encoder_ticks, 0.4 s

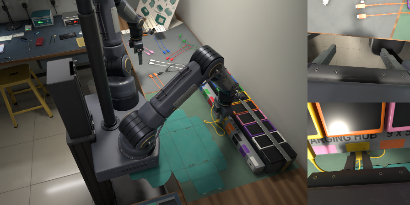R joints -24 61 -14 85 -11 42 25, 513 -56 39, -1 0 -100, 0 -100 0, 15. L joints 57 -2 5 126 -19 41 -39, 212 439 164, 0 0 -100, 0 -100 0, 110. Torso joints 553. Base. Camera -35 -750 998, 19 68 -71, 96 -29 -2
1774,2748,1890,3010,1928,2524,2336,15,2693,2029,2103,3487,1835,2512,1603,110,553,0,0,2048

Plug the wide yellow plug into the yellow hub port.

1763,2739,1880,3034,1920,2478,2347,0,2692,2030,2103,3486,1834,2512,1604,110,553,0,0,2048
